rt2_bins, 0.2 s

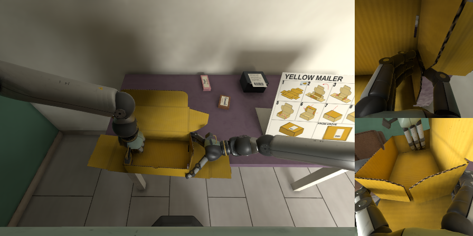R 423 -36 40, 2 94 -34, 99 -5 -9, 126, tips 0 -98 129, 23 88 137, 0 87 138, -23 87 138. L 460 190 28, 19 12 -97, 4 99 13, 0, tips 0 12 145, 23 -5 145, 0 -6 146, -23 -7 146. Base. Head 0 52. Camera 130 -1 660, 61 0 -79, 0 -100 0

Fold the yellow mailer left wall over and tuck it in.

0 128 128 128 128 128 128 0 128 130 130 128 126 128 128 127 129 128 126 129 128 129 128 128 128 128 252 128 129 128 128 127 129 128 127 128 128 127 128 128 128 128 128 128
